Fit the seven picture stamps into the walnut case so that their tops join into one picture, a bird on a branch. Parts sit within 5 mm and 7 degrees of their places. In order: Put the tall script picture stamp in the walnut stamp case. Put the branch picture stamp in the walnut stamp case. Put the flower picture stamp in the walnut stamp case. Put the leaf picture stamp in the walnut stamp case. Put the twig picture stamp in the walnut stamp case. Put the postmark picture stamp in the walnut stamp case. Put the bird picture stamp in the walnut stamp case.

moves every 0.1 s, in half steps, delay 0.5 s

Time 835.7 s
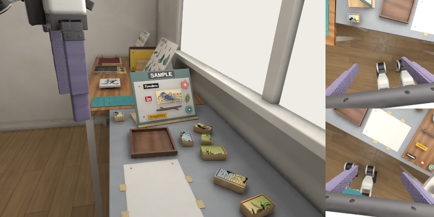C523 R459539343500600500551500414128e441484271 L427548418500600500551500414128e361493453

hold
L496500508
L489500521
L473500544
L457500569
L450500582e437518539
L450500585e435518533
L457500569
L471500548
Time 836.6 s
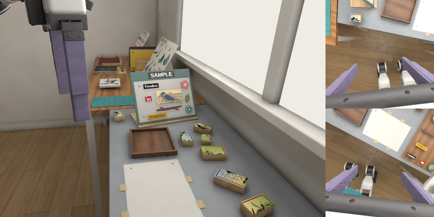C523 R459539343500600500551500414128e441484271 L425548421500600500551500414128e360493454

L487498525
hold
hold
hold
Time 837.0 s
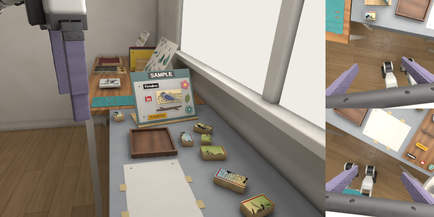C523 R459539343500600500551500414128e441484271 L414548439500600499551499414128e347497463

B503500505
B511500517
B521501532
L500502503 B531501546
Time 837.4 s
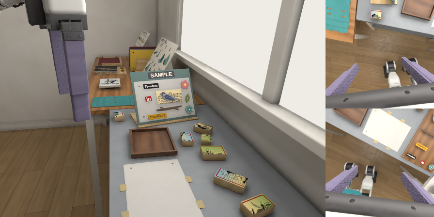C523 R459539343500600500551500414128e441484271 L411548444500600500551500414128e342500465

R501502504 L498502504 B538502557
B542502565
R500500503 B544503568
B543503566
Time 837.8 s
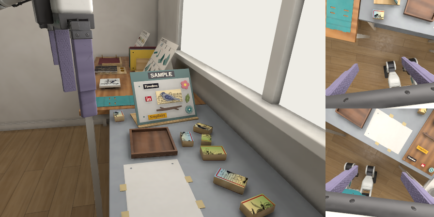C523 R461539348500600500554500416128e444484274 L410548447500600500554500416128e341500466

B539502561
B533502552
B525501539
B515501524
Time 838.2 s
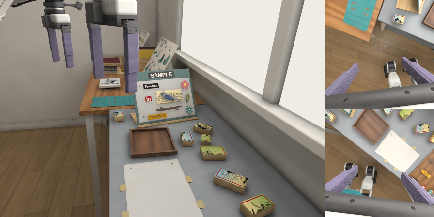C523 R472539379500600500568500427128e467484300 L403548467500600500569500427128e333500472

L500498497
R501498494 L502498496
hold
hold
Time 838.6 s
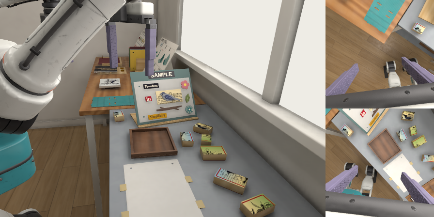C523 R477539410500600500580500440128e487484334 L394548485500600500580500441128e322500477

hold
hold
R502502499500502500460
R512510493500508500460
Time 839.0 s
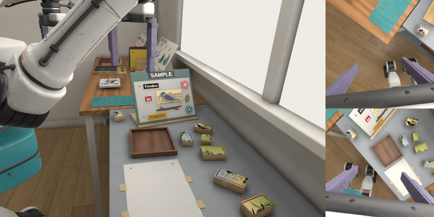C523 R476539414500600500582500442128e490484342 L392548487500600500582500443128e320500478

R526520482500516500460e519524482
R548536467500530500500e533542467
R568552457500542500460e543558454
R579560448500550500474e539566446
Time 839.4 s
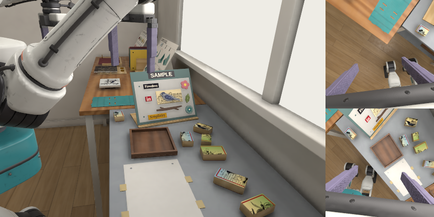C523 R477539414500600500582500442128e490484341 L392548487500600500582500443128e320500478

R582564446500552500500
R582564446500552500500e525570445
R584562445499552498500e522572450
R584564445499554498500
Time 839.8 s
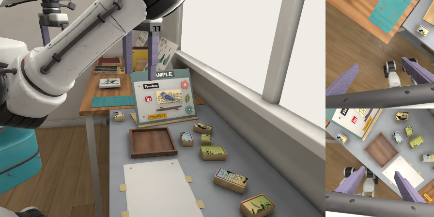C523 R485545409500600500570500429088e494490337 L392548487500600500582500443128e320500478

R583564447499554498500
R585562446499552498500
R584562445499552498500
R582564446499552498500e498558468
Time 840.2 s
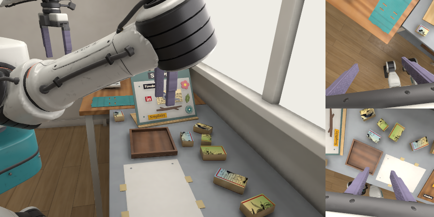C523 R503559397500600501536501407062e502505324 L392548487500600500582500443128e320500478

R583564447499552498500
R581562447500550500500
R574556452499546498500
R553544467499532498500
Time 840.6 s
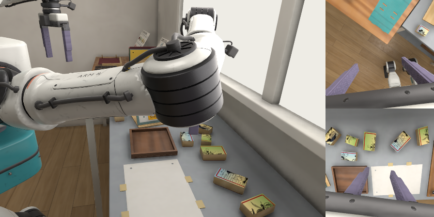C523 R522574384500600500495500400062e504520314 L392548487500600500582500443128e320500478

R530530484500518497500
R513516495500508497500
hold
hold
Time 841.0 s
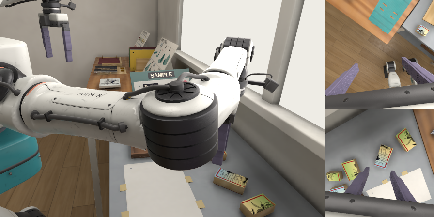C523 R540588372499600500457500410062e503530308 L392548487500600500582500443128e320500478

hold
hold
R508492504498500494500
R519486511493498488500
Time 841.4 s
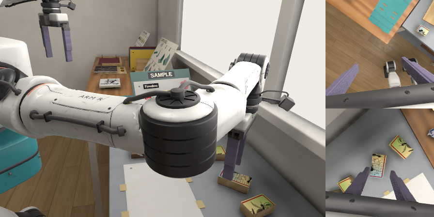C523 R545594368500600500445500416062e503532307 L392548487500600500582500443128e320500478

R532490518486498478500
R542498521482498471500
R536504517485498474500e512492531
R524506512489498483500e508502519
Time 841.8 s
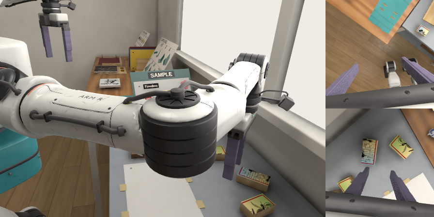C523 R546594369501600500446500416062e503532307 L392548487500600500582500443128e320500478

R511506504495498491500
hold
R500500500
hold
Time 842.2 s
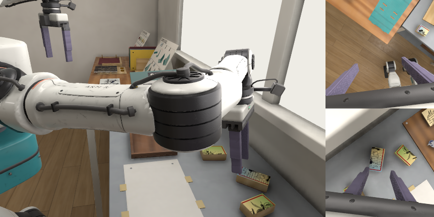C523 R553592372518598489447500415062e505528313 L392548487500600500582500443128e320500478

hold
R503508500500502500500
R507518499
R506528498498502501500
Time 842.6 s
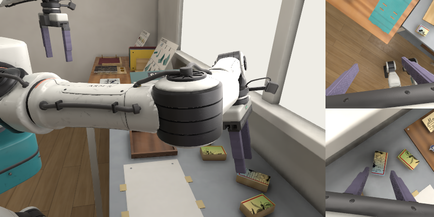C523 R555593373524596486448500415062e506528316 L392548487500600500582500443128e320500478

R504532499
R503526500
R500516500500500500460
R499508498500500500460
R500504500500500500460
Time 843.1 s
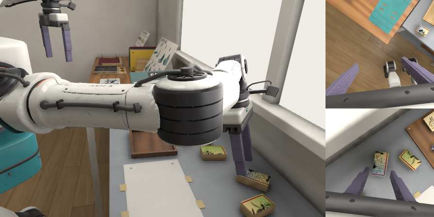C523 R556596373524596485447500415062e506529316 L392548487500600500582500443128e320500478

hold
R500500500501500502460
R500500500501500502490
R500500500500500500490
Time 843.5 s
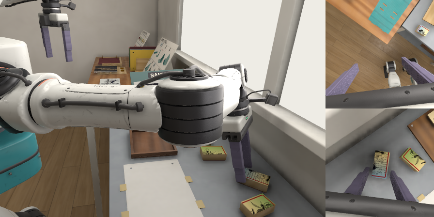C523 R557601373523596485446499416062e507529317 L392548487500600500582500443128e320500478

R500502500500500500490
hold
hold
hold
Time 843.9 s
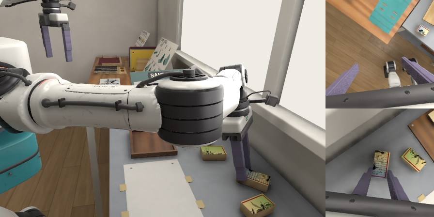C523 R557601373523596485446500416043e507529317 L392548487500600500582500443128e320500478

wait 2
R500482500
R497462502502504499500
R482442516502522499500
R466434534500542500500
R446454555498566501500e512456574
R429484568498586501500
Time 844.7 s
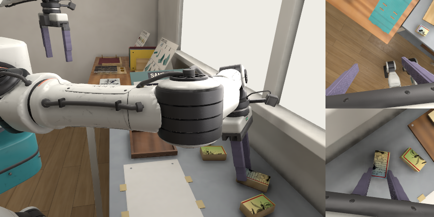C523 R557601373523596485446500416043e507529317 L392548487500600500582500443128e320500478

R424498575499594498500
R421502577500596500500
R420500580501596502500
R422500582500596500500e493490569
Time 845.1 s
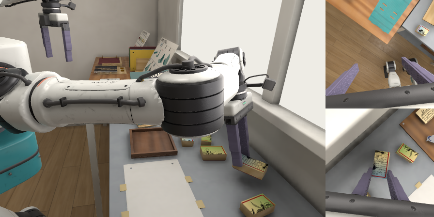C523 R553590377520596483433501426043e507526321 L392548487500600500582500443128e320500478

R423500580500596500500e491488560
R423500580502594499500
R423500583502594499500
R424500585500596500500
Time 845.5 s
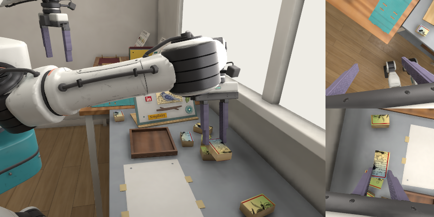C523 R536588394504596473401500487043e509520341 L392548487500600500582500443128e320500478

R428506584501592502500
R437516575501582502500
R459528548500554500500
R483532521500524500500e498502504
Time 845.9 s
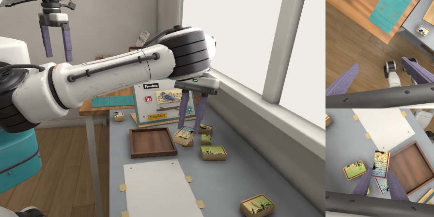C523 R519588412484596477418500557043e508518355 L392548487500600500582500443128e320499478

R497522505503508500500
hold
R502500499500500500500
hold
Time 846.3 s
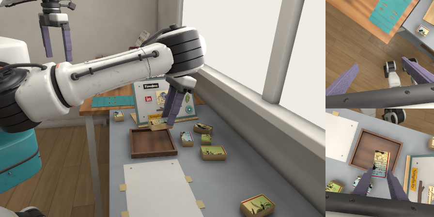C523 R503589430473596493473500596043e506518362 L392548487500600500582500443128e320499478

R500500500
R500500500
R500504500
R502508499499500498500
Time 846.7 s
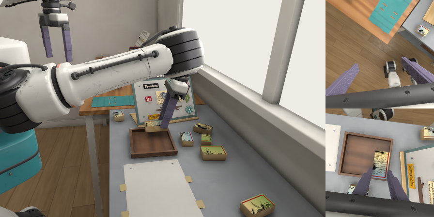C523 R501594433473596497484499599043e506519362 L392548487500600500582500443128e320500478

R502510499
R500510500
R501510502
R502510503
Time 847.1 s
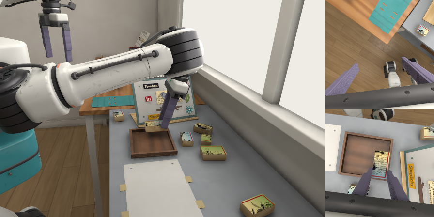C523 R501594433473596496484500599043e506519362 L392548487500600500582500443128e320500478

R502508503
R504506505
R504508505
R501510502500500500510
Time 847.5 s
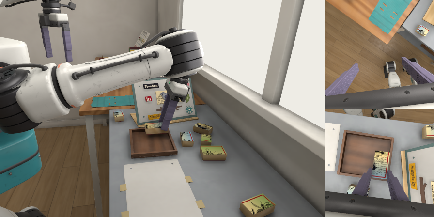C523 R501596433473596495484500599043e506519363 L392548487500600500582500443128e320500478

R502506499500500500509
hold
R500502500
hold
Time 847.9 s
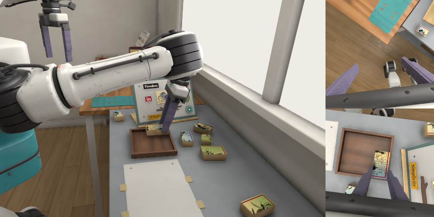C523 R501598434473596495484500599043e506520364 L392548487500600500582500443128e320500478

hold
hold
hold
hold
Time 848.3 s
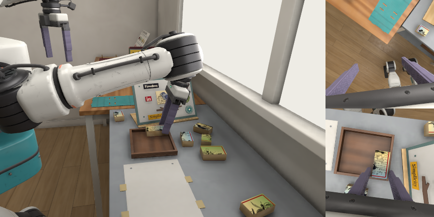C523 R502599434473596495484500599053e506521364 L392548487500600500582500443128e320500478

R500486500
R505472496502496499500
R522466480502478496500
R543468461502456493540
R561480448505438491500
R572496439507428487500
R576502438509424488500
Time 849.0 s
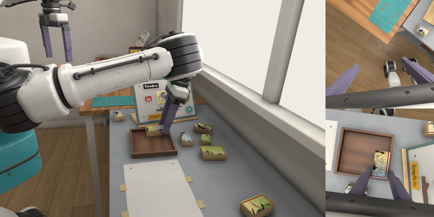C523 R502598434473596495484500599052e506521364 L392548487500600500582500443128e320500478

R574502439510422490500
R574500439513422490500e508506433
R573500441514422492500e505506428
R567502445513426495500
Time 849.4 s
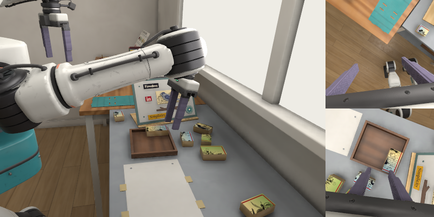C523 R510592426480598491455499589052e507518359 L392548487500600500582500443128e320500478

R560504453510436497500
R543508467508454497500
R522512480504472499500
R509508493
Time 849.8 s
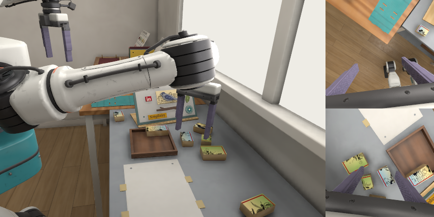C523 R527592412495600492412499548092e509520346 L392548487500600500582500443128e320500478

R504502499500498500500
hold
hold
R497508500
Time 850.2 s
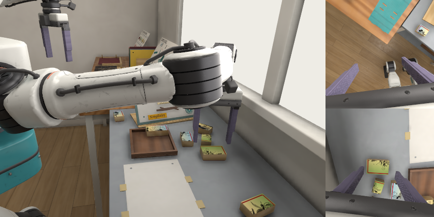C523 R540593402500600500400500502092e509523333 L392548487500600500582500443128e320500478

R497518500
R500526500
R500530500
R500526500
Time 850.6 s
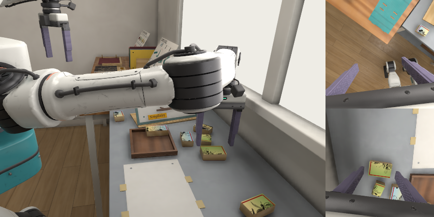C523 R541594401500600500400500497092e509524332 L392548487500600500582500443128e320500478

R499516498
hold
R500502500
R501500502500500500460
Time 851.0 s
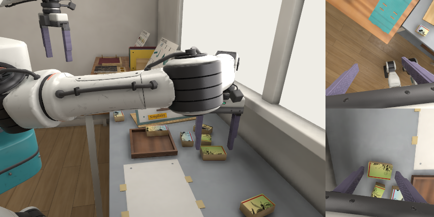C523 R541599401500600500400500497092e510525332 L392548487500600500582500443128e320500478

R501500502500500500460
R500502500500500500460
hold
R500500500500500500460
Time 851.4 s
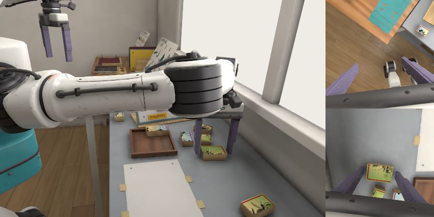C523 R541602400500600500400500497092e510526332 L392548487500600500582500443128e320500478

R500500500500500500490
R500500500500500500490
R500500500500500500490
hold
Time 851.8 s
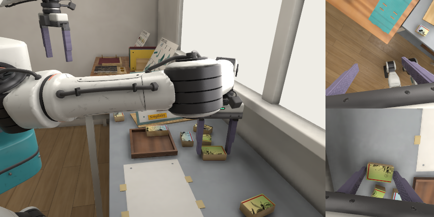C523 R541602401500600500400500497073e510527332 L392548487500600500582500443128e320500478

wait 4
R500484500
R498466501499498498500
R487442505499488498500
R469430512500476500500
R438450525500452500500e495474504
R410482537498428501500
R398496542498420501500
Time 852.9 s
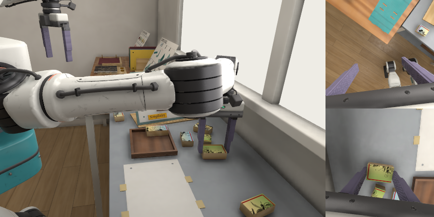C523 R541599401500600500400500497073e510526332 L392548487500600500582500443128e320500478

R397500540500418503500
R397500540500418503500
R395502541500418503500
R395500541501418502500e497486548
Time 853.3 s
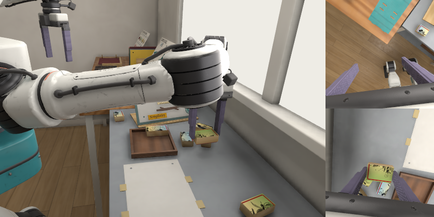C523 R531588405501600500405501468073e509522332 L392548487500600500582500443128e320500478

R400500540501420502500e493482553
R406504538498424501500e493486559
R413510535500432503500e492494557
R442518523501456502500
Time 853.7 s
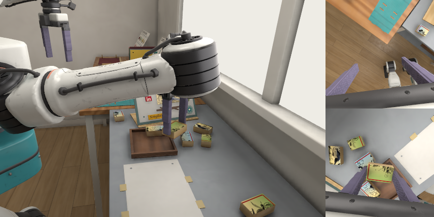C523 R508588414501600499443500418073e509520338 L392548487500600500582500443128e320500478

R475524510501480502500
R492516503501494502500
R498504501500498500500
hold
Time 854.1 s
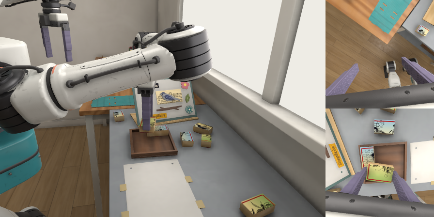C523 R486589423501600499501499400073e508517351 L392548487500600500582500443128e320500478

hold
hold
R503504500
R504508502501502502500
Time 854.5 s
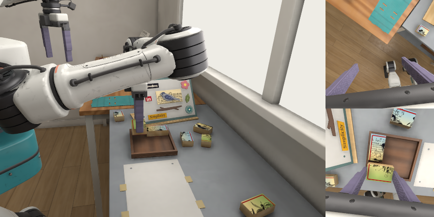C523 R480593426500600500516500401073e507518356 L392548487500600500582500443128e320500478

R504510502
R501510502
R500510500
R503510500
R503510500
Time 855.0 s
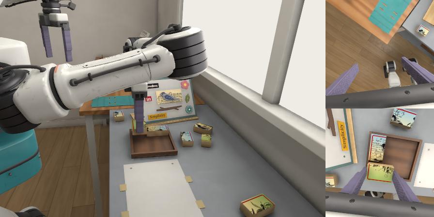C523 R480593426500600500516500401073e507518356 L392548487500600500582500443128e320500478

R500510500
R500508500
R498508501
R497510502
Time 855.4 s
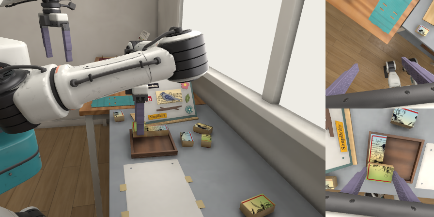C523 R480595426500600500516500401073e508519356 L392548487500600500582500443128e320500478

R495510504
R495508504
R498508501500500500510
R498504501500500500509
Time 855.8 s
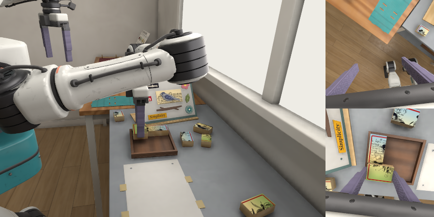C523 R481598426500600500516500401073e508520356 L392548487500600500582500443128e320500478

hold
hold
R500500500
hold
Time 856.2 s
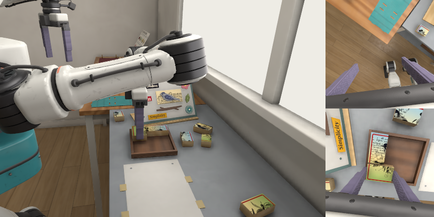C523 R480600427500600500516500401073e508521358 L392548487500600500582500443128e320500478

hold
hold
R500484500
R495468504
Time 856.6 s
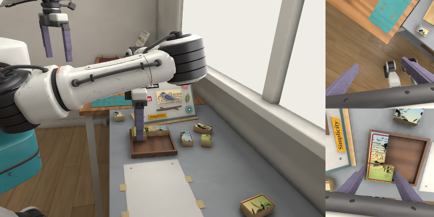C523 R480600427500600500516500401082e508521358 L392548487500600500582500443128e320500478

R466464519502496493500e485470530
R436470535503494488495
R418482551502492483500
R414494565502490483500
R428498584505490483500
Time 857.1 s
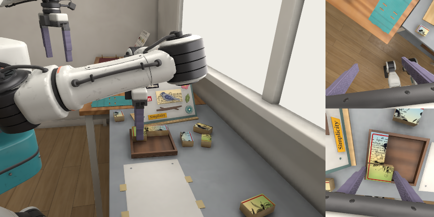C523 R480599427500600500516500401082e508520358 L392548487500600500582500443128e320500478

R451500599506490482500e427486598
R471500606506490485500
R487500604506492485500
R495506578505494491500
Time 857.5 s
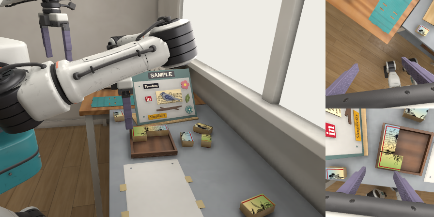C523 R468592434508600502520500402082e502514370 L392548487500600500582500443128e320500478

R499508547505496493500
R502506522
hold
hold
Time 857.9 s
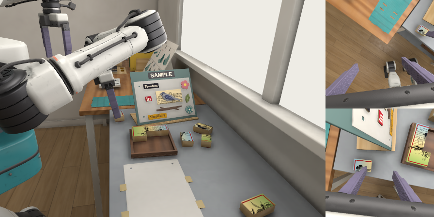C523 R456592455521598505527499404077e486511393 L392548487500600500582500443128e320500478

hold
hold
R503508500
R504516502500498500500
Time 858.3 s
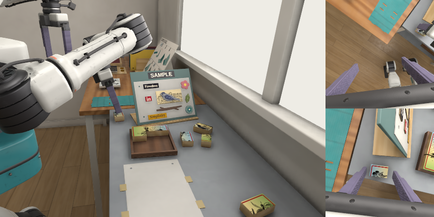C523 R455593467527596508530499404077e479513401 L392548487500600500582500443128e320500478

R503526500
R503530500
R500524500
R498514501500500500460
